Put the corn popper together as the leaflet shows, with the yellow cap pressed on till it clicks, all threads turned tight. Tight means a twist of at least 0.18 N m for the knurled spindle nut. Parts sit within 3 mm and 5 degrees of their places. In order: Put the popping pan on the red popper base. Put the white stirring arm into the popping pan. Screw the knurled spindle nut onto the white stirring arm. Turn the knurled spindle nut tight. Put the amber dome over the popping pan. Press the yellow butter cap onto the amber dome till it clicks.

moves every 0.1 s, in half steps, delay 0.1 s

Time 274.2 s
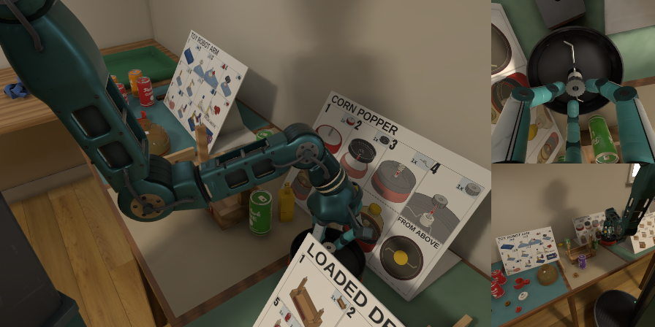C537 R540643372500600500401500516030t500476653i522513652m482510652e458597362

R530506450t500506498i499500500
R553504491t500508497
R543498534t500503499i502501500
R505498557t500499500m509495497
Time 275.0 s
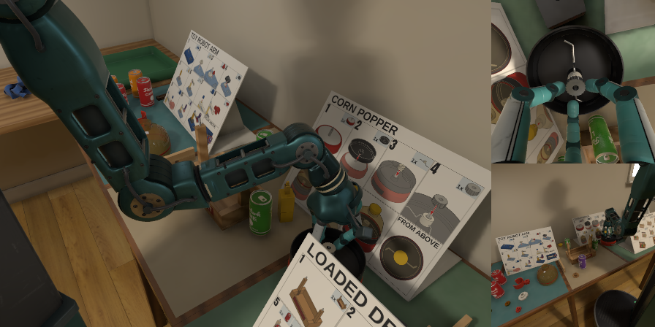C537 R539643372500600500401500516030t500476653i522513652m482510652e458597362

R532506451t500506498i499500500
R553504493t500508497
R543498534t500502499
R505498557i501501500m508495498
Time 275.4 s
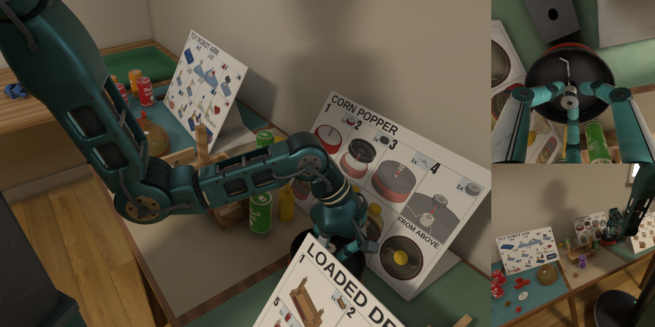C537 R543643366499600500401499516032t500478652i518510652m474515654e461596361

R464500543
R439502511i492496498m501499500
R457500468t500499500i489493497
R497502442i495497499
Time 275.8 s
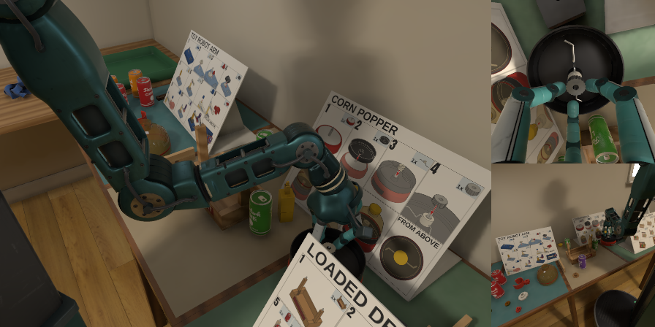C537 R539643372500600500401500516030t500477652i522513653m481511652e458597362

R532506451t500506498i499500500
R553504493t500508498
R543498534t500503500
R507498557t500500501m508495497
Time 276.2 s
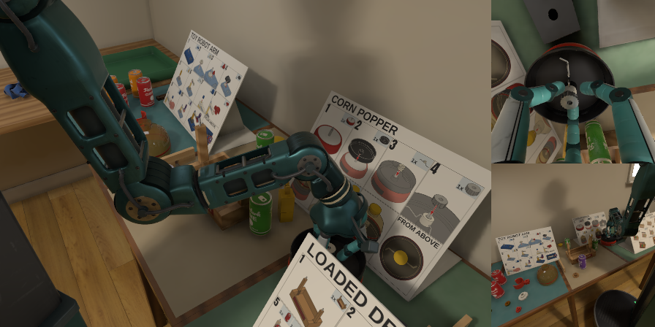C537 R543643366499600500401499516032t500478652i518510652m474515655e461596361

R464500543t500499500
R439502511m501499499
R456502470i489493496
R497502442i496498498m499500500
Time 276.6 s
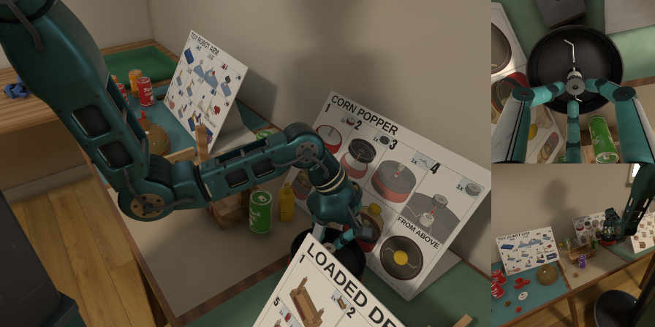C537 R539643372500600500401500516030t500476653i522513653m481511652e458597362

R533506449t500506498
R553504491t500508498i501501501
R543498534t500502500
R507498557m509495498
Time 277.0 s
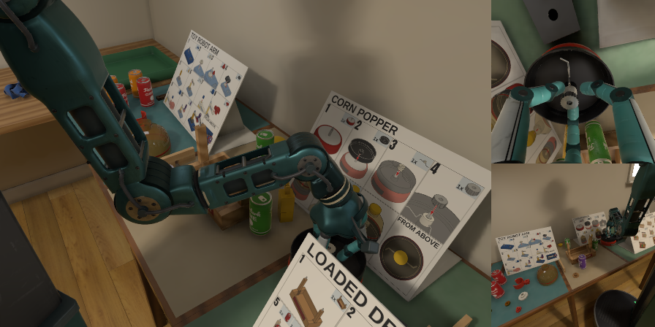C537 R543643366499600500401499516033t500478652i518511651m473515654e461596361

R464500543t500499500m505497499
R439502511i492496497m501499500
R456500474i488493496
R500500456i496498498
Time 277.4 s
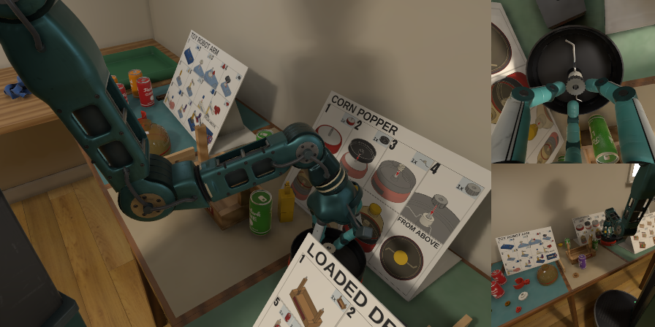C537 R539643372500600500401500516031t500476653i522513653m481511652e458597362

R521504464t500507498i499500500
R521504492t500507498i501501501
R509500513t500505499
Rt500501500
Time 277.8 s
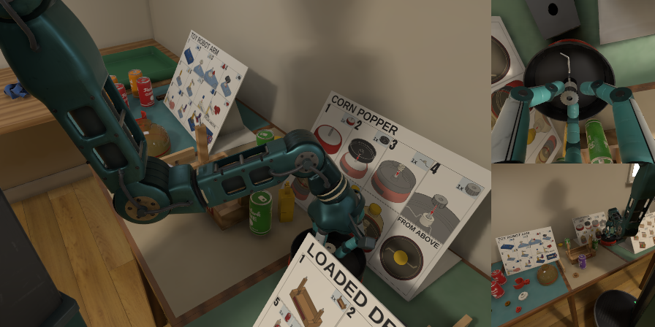C537 R541643367499600500401499516028t500478652i519511652m479512653e459597361

R499500508t500499500
hold
R500500500
R499500492
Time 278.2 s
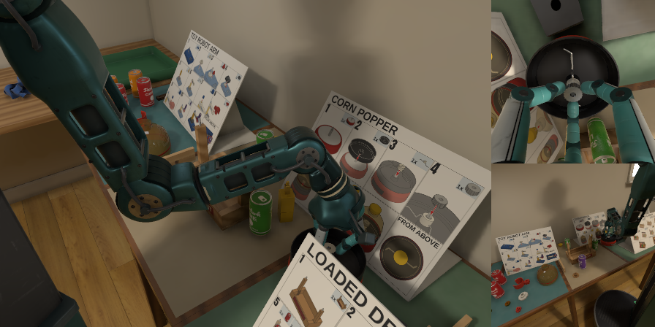C537 R541643369500600500401500516028t500478652i519511652m480511652e460597362

R498500480
R511500483
R536498501
R534498525
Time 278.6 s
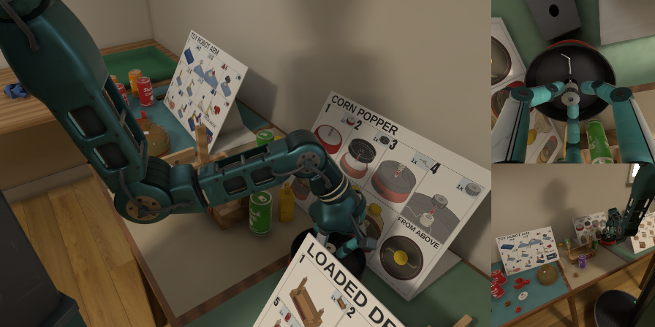C537 R542643367500600500401500516030t500478652i519511652m478513653e460597361

R502500546
R467502537
R451502508i492495497
R467502485i489493496
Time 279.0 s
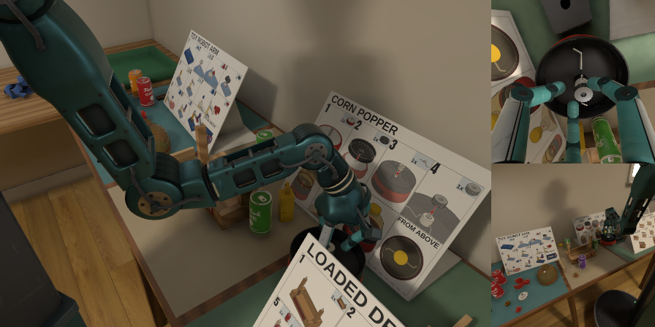C537 R543643371500600499401500516035t500478652i528516655m480511652e462596363

R500502480
R513506485500494502500t500504499i499500500
R513504491500484500500t500504499
R506500497500482500500t500503500i501501501
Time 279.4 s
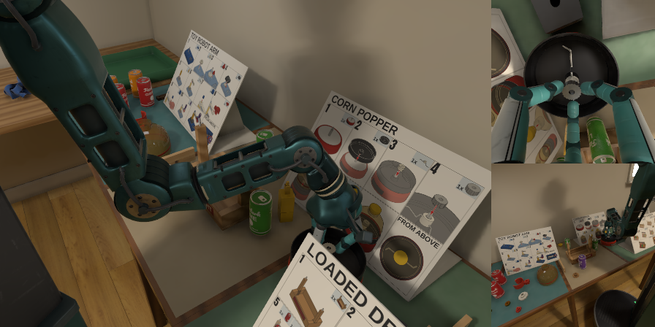C537 R541644369500600500401500515029t500476652i519511652m480511652e459597362

R500498502500488500500t500501500
hold
Rt500499500
Rt500505500i495497500m504498500
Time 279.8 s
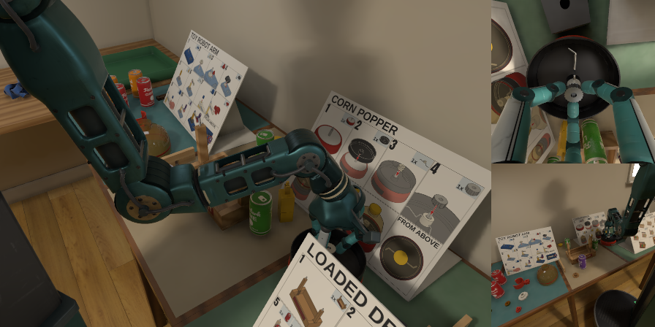C537 R541643369500600500400500506028t500478652i520512653m481511652e459597361

Rt500505500i499500500
Rt500502500m504498500
Rt500499499m504498500
Rm504498500
